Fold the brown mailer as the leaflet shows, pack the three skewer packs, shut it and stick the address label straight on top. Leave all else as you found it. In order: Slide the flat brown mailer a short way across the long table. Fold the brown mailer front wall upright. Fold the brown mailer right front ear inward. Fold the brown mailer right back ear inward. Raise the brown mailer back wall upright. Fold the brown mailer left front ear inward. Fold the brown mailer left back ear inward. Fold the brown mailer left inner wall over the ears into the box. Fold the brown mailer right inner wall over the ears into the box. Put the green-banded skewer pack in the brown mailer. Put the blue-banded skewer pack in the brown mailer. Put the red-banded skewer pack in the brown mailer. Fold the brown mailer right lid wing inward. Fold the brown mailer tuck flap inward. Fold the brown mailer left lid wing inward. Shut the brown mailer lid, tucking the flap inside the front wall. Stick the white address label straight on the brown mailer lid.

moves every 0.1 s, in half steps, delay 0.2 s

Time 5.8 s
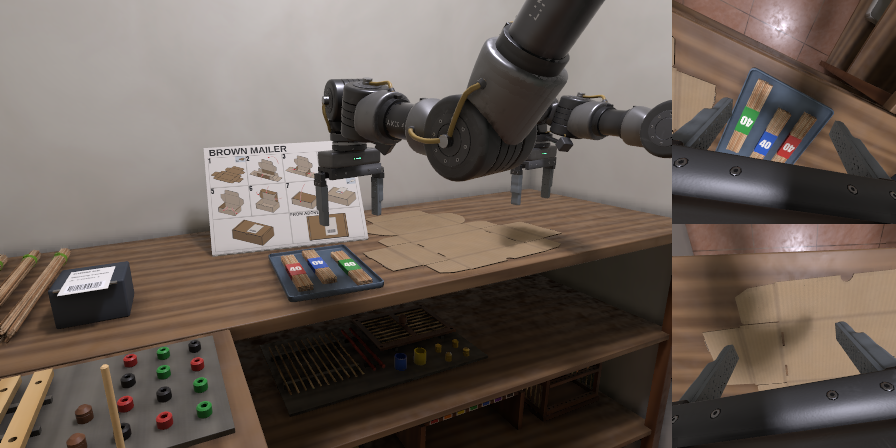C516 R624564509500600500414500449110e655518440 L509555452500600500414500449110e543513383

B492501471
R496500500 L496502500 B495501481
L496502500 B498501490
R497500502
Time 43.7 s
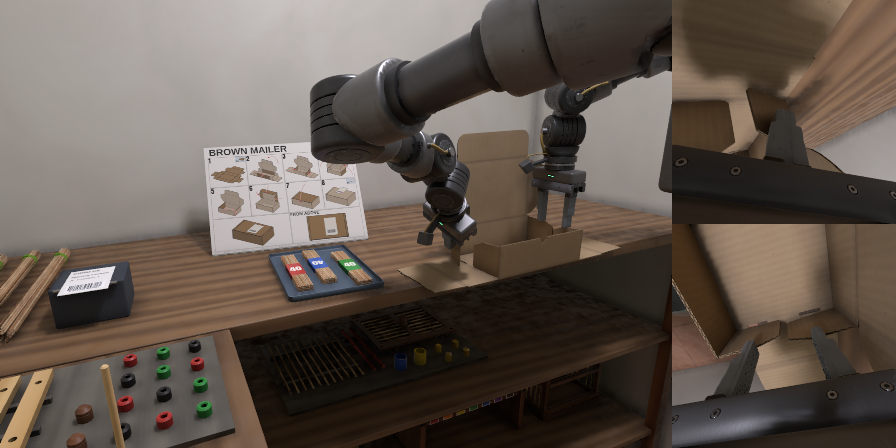C516 R627576500500600501462499593061e678477485 L562582483518576562446455571000e502508400

L553500532486498547500e643468591
L547500545488498546500e652474579
L534500559494498538500e634482556
L523500560499498526500
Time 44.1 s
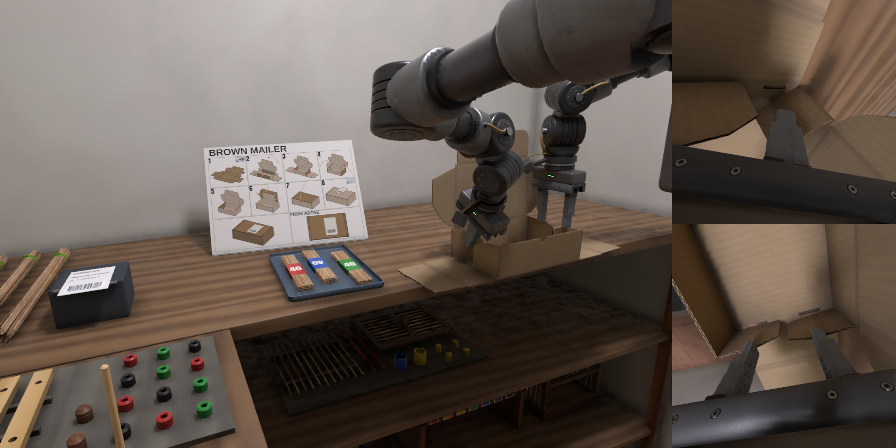C516 R627576500500600501462499593061e678477485 L574582488488583554463445575000e532501421

L510500545501498513500
L504496519
L510468485
L515438461501504502500e487452505
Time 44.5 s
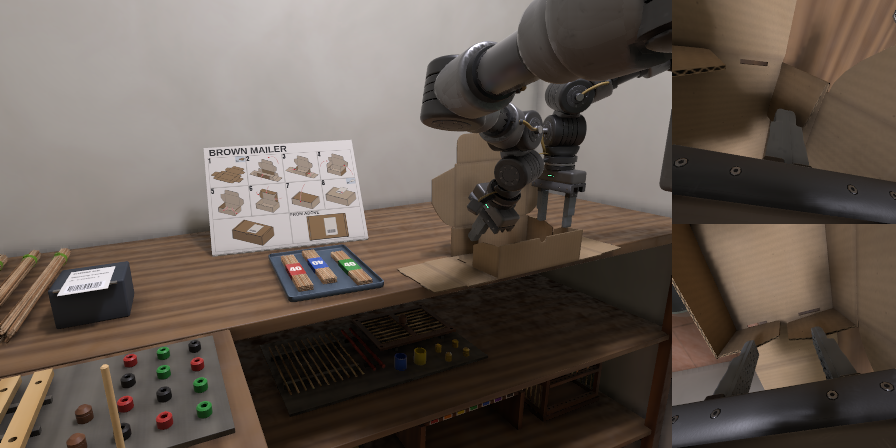C516 R627576501500600501462499593061e678477485 L577581496478581554469442575000e545500426

L504430442501516506500
L480438433500528512500e436458486
L455456429501540518500
L438470429502548520500
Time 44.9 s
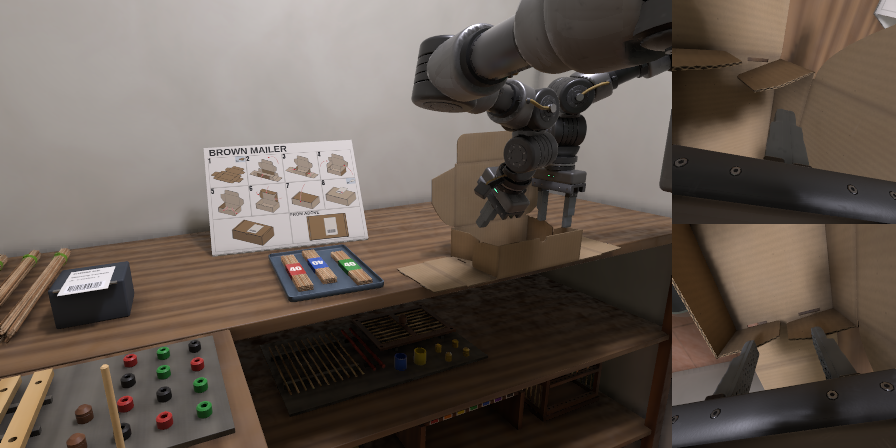C516 R627576501500600501462499593061e678477485 L578569485480580557479440577000e538492425

L430482427501554522500
L428492428501554522500
L429514430501556525500
L434536434501554522500
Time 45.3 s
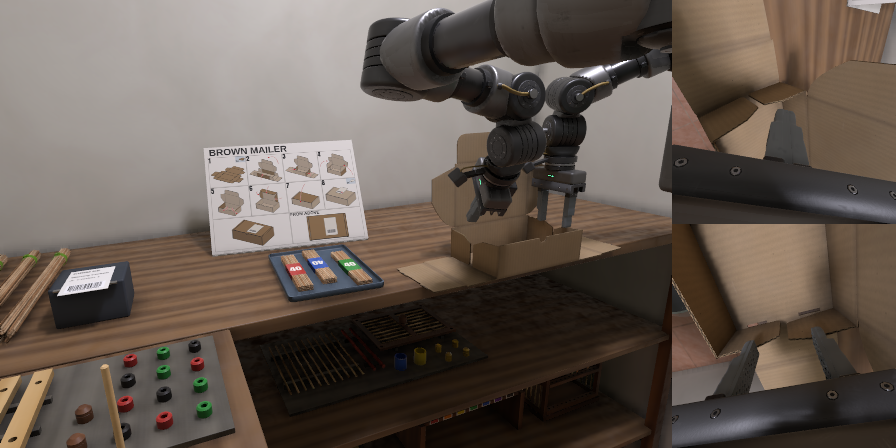C516 R627576500500600501462499593061e679477485 L565563471490576564516438577000e515488415

L438554437501554522500e382546383
L440558440503554521500
L440558440503554521500
L440558440503554521500
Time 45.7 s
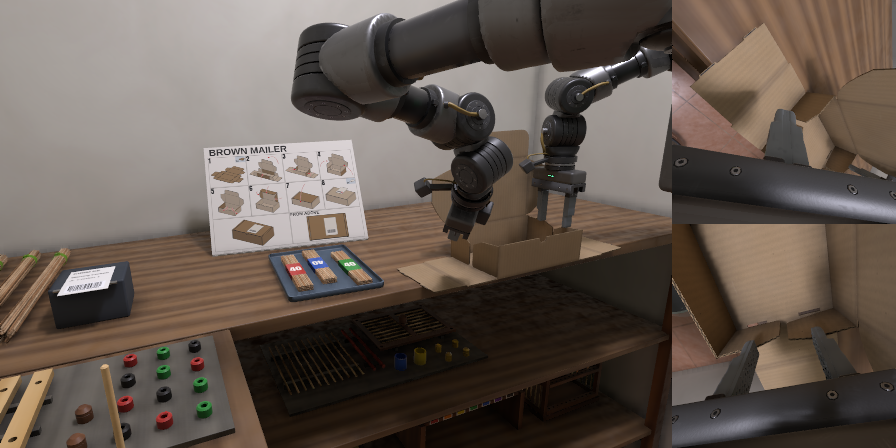C516 R627576500500600501462499593061e679477485 L553572457502575566551442563000e493495394

L444552447505550520500
L453546455503542517500
L465536467503532512500
L480522481502520508500
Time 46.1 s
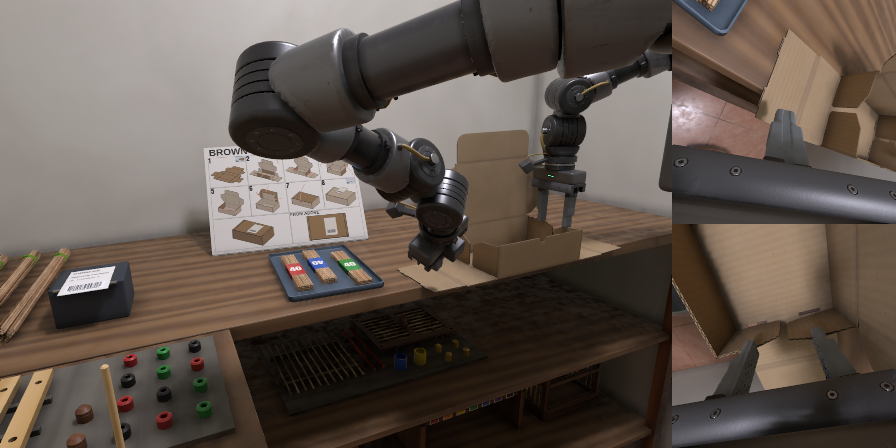C516 R627576500500600501462499593061e679477485 L542582446514575565577450541000e481502371

L491512492500510504500
hold
hold
hold
